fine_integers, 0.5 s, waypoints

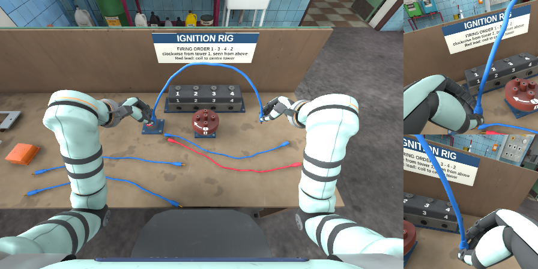R 436 -191 198, 18 45 -87, 93 -35 1, 7, tips 12 28 104, 19 49 105, 4 48 105. L 417 153 204, 5 -52 -85, -99 -14 3, 7, tips 12 -29 104, 18 -50 106, 3 -48 105. Base. Head 0 52. Camera 116 1 586, 54 0 -84, 0 -100 0
43550,-19114,19822,-23013,-15936,-6100,731,1193,2836,10402,1875,4886,10537,373,4767,10490,41736,15316,20401,20531,-17660,5454,712,1195,-2917,10449,1763,-4993,10593,332,-4784,10519,0,0,0,5,9023

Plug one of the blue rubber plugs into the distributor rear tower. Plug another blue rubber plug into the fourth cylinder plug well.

53042,-14023,17490,-21045,-14885,-8449,0,1402,4277,9935,1723,3896,10175,409,4252,10281,43455,14402,20032,17992,-17078,7651,0,1409,-4112,10152,1728,-4086,10302,356,-4210,10235,3,-1,-1,-20,9005
